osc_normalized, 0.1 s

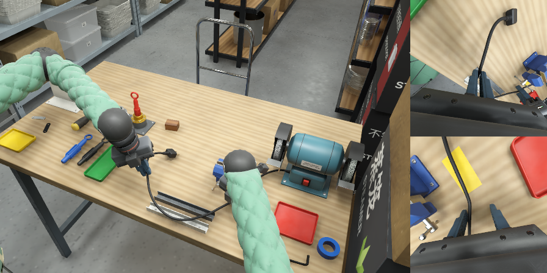R 791 14 18, 11 9 -99, 33 -94 -5, 50. L 567 201 101, 27 -2 -96, 93 -28 26, 6. Camera 437 -477 833, 33 67 -66, 90 -44 0

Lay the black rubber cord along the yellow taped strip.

[-0.001, 0.003, 0.027, 0.000, 0.000, 0.000, 0.08, 0.000, 0.000, 0.000, 0.000, 0.000, 0.000, 0.99]
